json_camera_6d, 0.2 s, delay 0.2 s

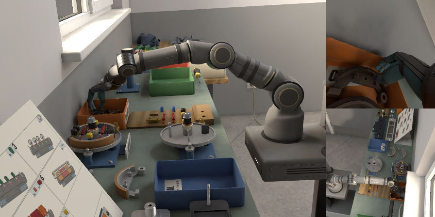R -241 2 1299, -14 93 34, -82 -30 49, 14, tips 12 26 104, 21 53 106, 6 53 106. Base. Camera 463, -5 -94 -34
{"arm": {"position": [-0.241, 0.002, 1.299], "rotation": [-0.554, 0.208, -0.806, -0.821, -0.298, 0.487], "gripper": 0.014, "thumb": [0.012, 0.026, 0.104], "index": [0.021, 0.053, 0.106], "middle": [0.006, 0.053, 0.106]}, "base": [0.000, 0.000, 0.000]}

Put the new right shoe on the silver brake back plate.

{"arm": {"position": [-0.231, -0.066, 1.274], "rotation": [-0.554, 0.207, -0.806, -0.821, -0.298, 0.488], "gripper": 0.014, "thumb": [0.013, 0.026, 0.104], "index": [0.020, 0.053, 0.106], "middle": [0.006, 0.053, 0.106]}, "base": [0.000, 0.000, 0.000]}
